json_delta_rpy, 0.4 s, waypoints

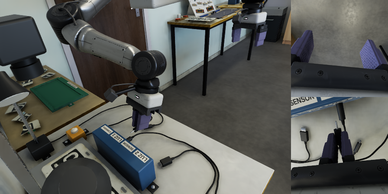R 423 -583 79, -3 -33 -94, -100 6 1, 11. L 478 -30 172, 3 -6 -100, -96 27 -5, 94. Camera 770 -836 434, -66 54 -53, 69 72 -12

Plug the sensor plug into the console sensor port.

{"right": {"position": {"x": 36.3, "y": -17.9, "z": -27.8}, "rotation": {"roll": -0.5, "pitch": -0.5, "yaw": 3.4}, "grip": 0.00}, "left": {"position": {"x": 0.1, "y": 0.2, "z": 0.0}}}
